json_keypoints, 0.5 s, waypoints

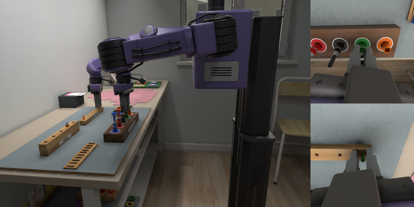R 637 -244 851, 0 0 -100, 20 -98 0, 19. L 430 -49 889, 0 0 -100, -22 -98 0, 12. Base. Camera 158 915 1183, 13 -96 -26, -99 -13 -3
{"right": {"points": [636.8, -243.3, 971.3, 633.2, -224.5, 851.2, 640.8, -262.5, 851.3]}, "left": {"points": [429.4, -49.3, 1009.4, 426.4, -64.6, 889.4, 433.3, -33.7, 889.5]}, "base": [0.0, 0.0, 0.000]}

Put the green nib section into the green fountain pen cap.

{"right": {"points": [636.8, -243.1, 971.8, 633.3, -224.3, 851.8, 640.9, -262.4, 851.9]}, "left": {"points": [429.1, -49.5, 999.1, 427.5, -59.3, 879.1, 431.9, -39.8, 879.1]}}
